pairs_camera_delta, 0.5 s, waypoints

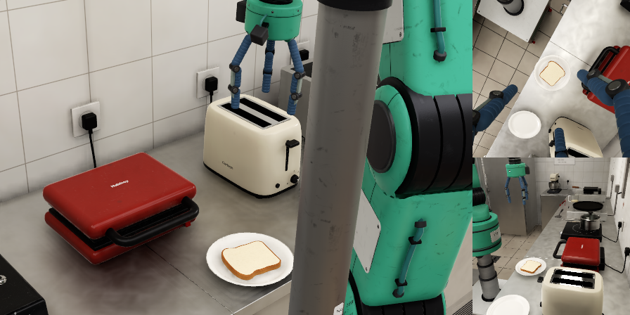R 53 -108 1354, -8 87 48, -91 14 -40, 106. Camera 1902, 4 -88 -48

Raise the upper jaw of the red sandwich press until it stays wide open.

position x=-60 y=+58 z=+49 rotation rx=-0.4 ry=+16.7 rz=+13.0 grip=-21
